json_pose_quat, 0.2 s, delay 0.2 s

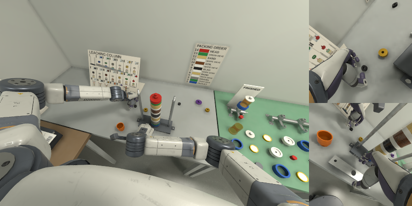R 339 139 51, 0 -2 -100, 100 6 0, 73, tips 15 3 124, 24 91 126, 7 90 125, -10 41 66, -21 39 60. L 565 285 23, 0 0 -100, -96 29 0, 25, tips 16 -19 106, 16 -75 107, 6 -44 75, -10 -40 66, -22 -39 60. Base. Head 15 51. Camera 123 20 654, 61 16 -78, 26 -97 0
{"right": {"position": [0.339, 0.139, 0.051], "rotation": [0.005, 0.686, 0.727, -0.007], "gripper": 0.073, "thumb": [0.015, 0.003, 0.124], "index": [0.024, 0.091, 0.126], "middle": [0.007, 0.090, 0.125], "ring": [-0.010, 0.041, 0.066], "little": [-0.021, 0.039, 0.060]}, "left": {"position": [0.565, 0.285, 0.023], "rotation": [0.001, -0.594, 0.804, 0.001], "gripper": 0.025, "thumb": [0.016, -0.019, 0.106], "index": [0.016, -0.075, 0.107], "middle": [0.006, -0.044, 0.075], "ring": [-0.010, -0.040, 0.066], "little": [-0.022, -0.039, 0.060]}, "base": [0.000, 0.000, 0.000], "head": [0.258, 0.893]}

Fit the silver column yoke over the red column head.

{"right": {"position": [0.336, 0.142, 0.042], "rotation": [-0.001, 0.706, 0.709, -0.001], "thumb": [0.015, 0.002, 0.125], "ring": [-0.010, 0.041, 0.065], "little": [-0.022, 0.039, 0.059]}, "left": {"position": [0.565, 0.285, 0.024], "gripper": 0.026, "little": [-0.021, -0.039, 0.060]}}
